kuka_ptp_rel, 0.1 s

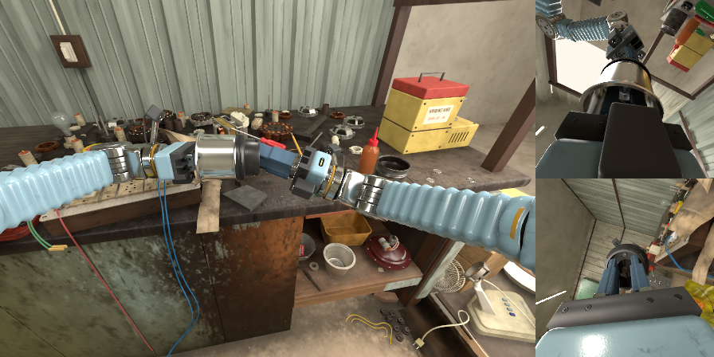R joints 6 -7 7 126 101 64 116, 449 -76 196, 44 87 24, 46 1 -89, 24. L joints 4 18 18 94 70 80 88, 453 -15 197, -19 -98 5, 95 -20 -22, 22. Torso joints 255. Camera 59 -16 416, 81 -15 -57, -18 -98 0

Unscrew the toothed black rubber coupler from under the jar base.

R: GRIP(21.9)
L: PTP_REL {A1 0.05, A2 -0.09, A3 -0.03, A4 0.08, A5 0.01, A6 0.08, A7 -0.02}
L: GRIP(10.8)
